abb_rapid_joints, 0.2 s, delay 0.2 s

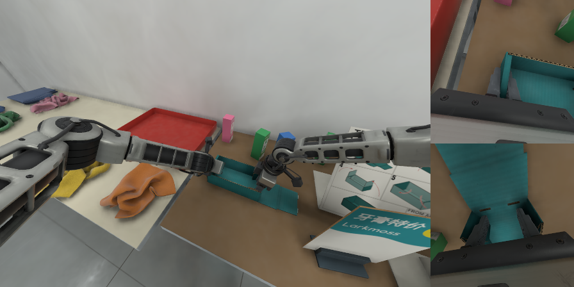R joints 89 41 -120 98 -94 48 -7, 450 -167 826, 9 18 -98, -91 42 0, 55. L joints 82 14 -120 83 -146 39 -97, 558 -4 827, 60 -27 -75, -42 -91 -1, 9. Torso joints 434. Base. Head 0 40. Camera 124 0 1316, 77 0 -64, 0 -100 0
T_ROB_R: MoveAbsJ [89.5,41.3,-120.0,98.2,-93.6,48.4,-7.5], vmax, fine, tool0;
T_ROB_R: g_MoveTo 55.3;
T_ROB_L: MoveAbsJ [82.4,14.0,-120.0,82.9,-145.6,39.0,-96.9], vmax, fine, tool0;
T_ROB_L: g_MoveTo 8.9;
Set_torso [433.6];
Set_base [0.0,0.0,0.0];
Set_head [0.0,40.1];

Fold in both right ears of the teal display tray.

T_ROB_R: MoveAbsJ [89.2,40.5,-119.8,97.5,-93.6,48.3,-7.2], vmax, fine, tool0;
T_ROB_R: g_MoveTo 68.3;
T_ROB_L: MoveAbsJ [81.6,14.1,-119.8,82.7,-147.1,38.6,-96.2], vmax, fine, tool0;
T_ROB_L: g_MoveTo 0.0;
Set_base [-0.2,0.0,0.0];
